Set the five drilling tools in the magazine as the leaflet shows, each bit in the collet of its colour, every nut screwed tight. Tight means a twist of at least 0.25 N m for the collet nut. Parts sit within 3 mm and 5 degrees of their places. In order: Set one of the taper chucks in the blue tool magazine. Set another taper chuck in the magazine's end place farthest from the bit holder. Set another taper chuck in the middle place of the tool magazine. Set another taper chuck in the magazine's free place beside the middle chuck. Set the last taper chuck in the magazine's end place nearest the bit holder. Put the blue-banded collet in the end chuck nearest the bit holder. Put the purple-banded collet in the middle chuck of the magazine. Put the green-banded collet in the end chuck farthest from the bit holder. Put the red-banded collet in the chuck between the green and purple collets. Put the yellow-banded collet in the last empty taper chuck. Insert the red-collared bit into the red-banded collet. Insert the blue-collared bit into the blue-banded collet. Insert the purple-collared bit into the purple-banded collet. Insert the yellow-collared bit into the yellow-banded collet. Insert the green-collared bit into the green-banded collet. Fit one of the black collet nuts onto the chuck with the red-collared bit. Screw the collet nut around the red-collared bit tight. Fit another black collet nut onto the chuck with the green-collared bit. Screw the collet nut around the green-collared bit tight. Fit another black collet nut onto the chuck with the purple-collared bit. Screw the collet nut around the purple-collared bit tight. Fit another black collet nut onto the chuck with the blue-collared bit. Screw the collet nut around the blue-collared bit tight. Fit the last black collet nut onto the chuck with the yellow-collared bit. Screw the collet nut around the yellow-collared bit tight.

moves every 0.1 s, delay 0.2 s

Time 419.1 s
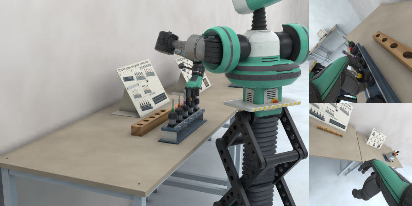C514 R670603852500600499446500584058t515510624i524583625m506583625r490540566l478540559e733578768 L549635799500600500544500590036t515480624i524429625m506428625r490457556l478458551e516557760

L499500499500447500500t501504500i500495500m500495500r500500501l500500501
L499500499500445500500t500504500i500494500m501495500r500500503l501502503e479506477
L499500499501445500500t500503500i500496500m501498500r500501503l501502505
L500499500501445500500t500501500r500501507l500501503e475501467
L500499500500445499500r500501505l500500502
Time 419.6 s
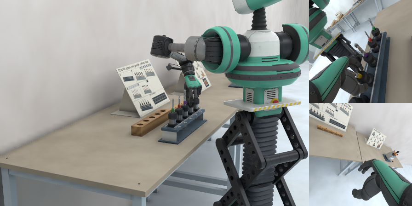C514 R670603852500600499446500584058t515510624i524583625m506583625r490540566l478540559e733578768 L549635799499600499462500592047t515484625i524423626m505422625r490458557l478459552e510560753

L500499500500445499500l500500503e476497457
L500499499501445500500t500499500r500500502l500500503
L500499499501445500500r500500502e482493455
L500500499501446499500r500500502l500500502
L501500500501448500500l501500501e490489462
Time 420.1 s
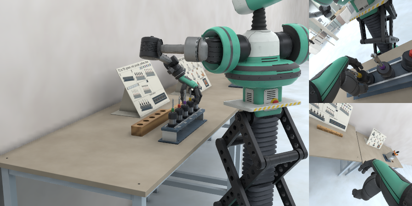C514 R670603852500600499446500584058t515510624i524583625m506583625r490540566l478540559e733578768 L549634799499600499401499516048t515485624i524422626m506422625r490460564l478460557e497560733

L501499500501456500500l501500501e495484475
L502498500502464499500
L502500500501469499500l500501501e498490487
L502499500500470500500e498501488
L501500499500468500500
